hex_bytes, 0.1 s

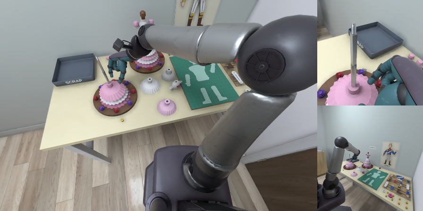R -186 423 397, -31 88 -37, -76 0 65, 25, tips 15 20 125, 15 73 126, 7 46 66, -10 43 58, -22 40 52. Base. Camera 546, 0 86 52, 100 0 0

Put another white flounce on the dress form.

71677D7AB800800800BF38008008008008008008007F680E8018087F18017FD822800800800
